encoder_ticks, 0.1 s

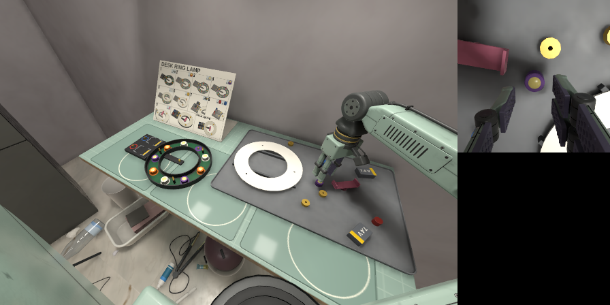R joints 59 105 -86 101 105 -91 -2, 723 -65 70, 0 0 -100, -69 72 0, 38. Torso joints 585. Base. Head 28 43. Camera 229 39 520, 64 35 -68, 47 -88 0
2723,3241,1071,3193,3247,1010,2026,38,585,0,0,2048,2371,2537

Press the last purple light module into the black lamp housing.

2724,3232,1061,3201,3236,1019,2047,38,585,0,0,2048,2371,2537
